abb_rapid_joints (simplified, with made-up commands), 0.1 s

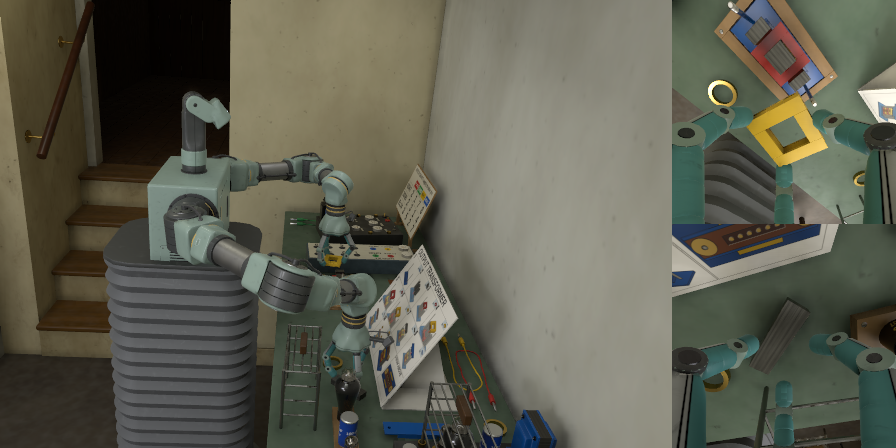R joints 95 53 -117 110 -118 80 -11, 450 -293 903, 0 0 -100, -70 -72 0, 54, tips 0 -35 146, 31 17 146, -31 17 146. L joints 86 40 -82 120 -129 117 29, 423 160 1012, 0 -1 -100, 98 -20 0, 64, tips 0 38 146, 36 -20 146, -36 -21 146. Torso joints 417. Base. Camera 287 -1503 1779, 8 93 -36, 100 -5 8
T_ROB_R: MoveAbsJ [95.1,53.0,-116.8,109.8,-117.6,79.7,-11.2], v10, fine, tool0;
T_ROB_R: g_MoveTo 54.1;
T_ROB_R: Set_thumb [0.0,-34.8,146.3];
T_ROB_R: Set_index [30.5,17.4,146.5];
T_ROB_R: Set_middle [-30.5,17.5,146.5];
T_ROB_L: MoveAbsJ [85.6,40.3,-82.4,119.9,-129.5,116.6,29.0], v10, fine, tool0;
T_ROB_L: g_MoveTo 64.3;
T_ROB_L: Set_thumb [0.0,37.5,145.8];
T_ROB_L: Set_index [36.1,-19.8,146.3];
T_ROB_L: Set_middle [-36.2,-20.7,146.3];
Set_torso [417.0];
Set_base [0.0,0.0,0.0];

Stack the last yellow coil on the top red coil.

T_ROB_R: MoveAbsJ [94.8,52.9,-116.8,109.6,-117.7,79.4,-11.2], v20, fine, tool0;
T_ROB_R: g_MoveTo 53.9;
T_ROB_R: Set_thumb [0.0,-34.7,145.8];
T_ROB_R: Set_index [30.7,17.0,146.6];
T_ROB_R: Set_middle [-30.7,17.1,146.6];
T_ROB_L: MoveAbsJ [82.3,44.9,-82.5,117.5,-131.7,115.1,32.7], v300, fine, tool0;
T_ROB_L: g_MoveTo 49.7;
T_ROB_L: Set_thumb [0.0,29.5,143.8];
T_ROB_L: Set_index [16.2,-14.8,141.3];
T_ROB_L: Set_middle [-16.5,-13.9,141.2];
Set_torso [418.3];
Set_base [0.1,0.0,0.0];
